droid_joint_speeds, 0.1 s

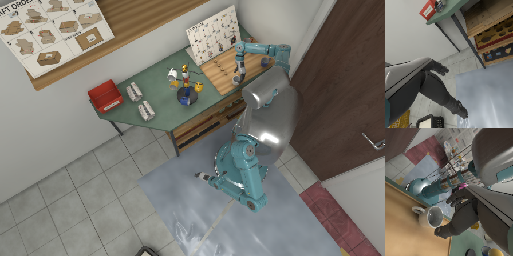R joints 6 63 -16 91 100 -91 -135, 299 -390 880, 19 19 -96, -71 71 0, 69, tips 15 5 125, 24 88 125, 7 89 125. L joints -46 33 1 108 6 -21 27, 189 360 734, 0 0 -100, -100 0 0, 96, tips 15 12 123, 21 -106 124, 4 -106 125. Torso joints 390. Base. Camera 57 673 2586, 19 -31 -93, -89 -46 -3

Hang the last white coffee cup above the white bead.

[0.12, -0.11, -0.11, -0.12, -0.11, -0.05, 0.00, 0.29, 0.000, 0.000, 0.000, 0.000, 0.000, 0.000, 0.000, 0.000, 0.000, 0.00, 0.00, 0.00, 0.00, 0.00, 0.00, 0.00, 0.00, 0.000, 0.000, 0.000, 0.000, 0.000, 0.000, 0.000, 0.000, 0.000, 0.000, 0.000, 0.000, 0.00]
